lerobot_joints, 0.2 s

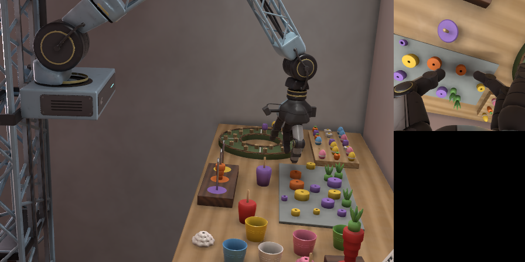R joints -2 48 6 98 -8 35 -81, 744 76 94, -1 0 -100, -8 100 0, 63, tips 0 -44 169, 30 125 157, 0 42 171, -30 125 157. Torso joints 583. Base. Camera 415 -1494 636, 2 96 -29, 100 -1 3
{"j1.pos": -1.8, "j2.pos": 47.6, "j3.pos": 6.3, "j4.pos": 98.5, "j5.pos": -8.5, "j6.pos": 35.1, "j7.pos": -81.4, "grip.pos": 41, "thumb_x.pos": 0.0, "thumb_y.pos": -43.8, "thumb_z.pos": 168.9, "index_x.pos": 30.3, "index_y.pos": 124.7, "index_z.pos": 157.0, "middle_x.pos": 0.0, "middle_y.pos": 42.1, "middle_z.pos": 171.1, "ring_x.pos": -30.3, "ring_y.pos": 124.6, "ring_z.pos": 156.6, "t1.pos": 582.6, "forward.pos": 0.0, "left.pos": 0.0, "turn_left.pos": 0.0}

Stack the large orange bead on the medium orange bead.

{"j1.pos": -0.1, "j2.pos": 51.0, "j3.pos": 9.2, "j4.pos": 95.2, "j5.pos": -11.8, "j6.pos": 34.8, "j7.pos": -92.3, "grip.pos": 41, "thumb_x.pos": 0.0, "thumb_y.pos": -44.1, "thumb_z.pos": 169.0, "index_x.pos": 30.3, "index_y.pos": 124.8, "index_z.pos": 157.3, "middle_x.pos": 0.0, "middle_y.pos": 41.4, "middle_z.pos": 171.0, "ring_x.pos": -30.3, "ring_y.pos": 124.7, "ring_z.pos": 156.6, "t1.pos": 582.0, "forward.pos": 0.0, "left.pos": 0.0, "turn_left.pos": 0.0}
